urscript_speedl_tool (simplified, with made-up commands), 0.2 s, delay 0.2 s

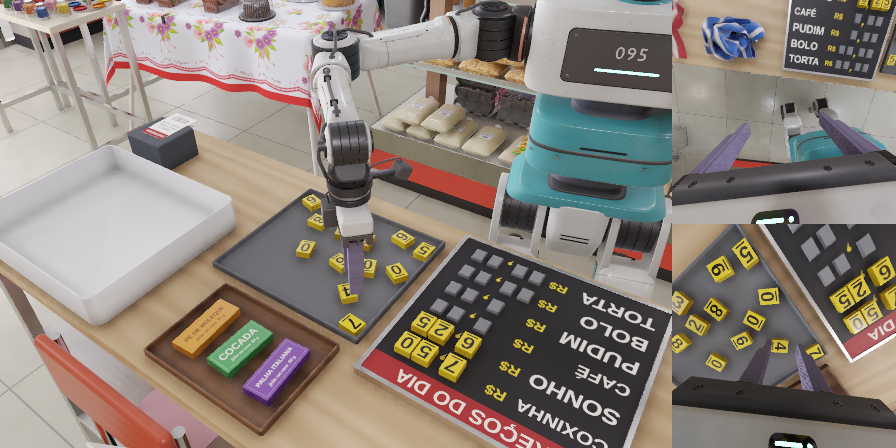R 0 665 711, 1 100 0, 14 0 -99, 44. L 576 414 748, 0 100 0, -93 0 36, 128. Base. Camera 1573, -3 61 79, 100 5 0

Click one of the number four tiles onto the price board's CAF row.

right: speedl(in_tool([-0.002, -0.002, 0.023, 0.00, -0.02, -0.02]), a=5)
right: rq_move(167)
left: speedl(in_tool([0.000, 0.000, 0.000, 0.00, 0.00, 0.00]), a=5)
left: rq_move(0)
set_base([0.000, 0.000, 0.00])
